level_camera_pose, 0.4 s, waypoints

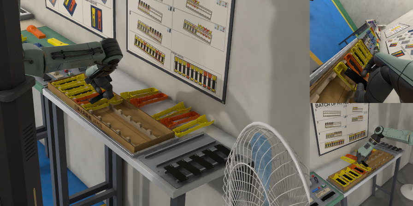R -158 819 1633, 25 94 22, -61 -3 80, 10, tips 23 35 129, 24 76 131, 8 53 80, -13 50 71. Base. Camera 870, 1 46 89, 100 -2 0
R460705658525594522439497580010t500500500i500500500m500500500r500500500 B500500500

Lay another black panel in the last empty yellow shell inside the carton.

R460705659524594523439496579000t500502499i501496498m500500499
